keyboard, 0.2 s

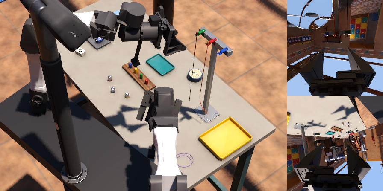R 32 1271 987, -9 59 81, -95 -30 11, 75. L 110 1037 1109, 94 20 28, -30 4 95, 75. Camera 1474, 0 76 65, 100 0 0

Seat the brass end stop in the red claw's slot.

esc
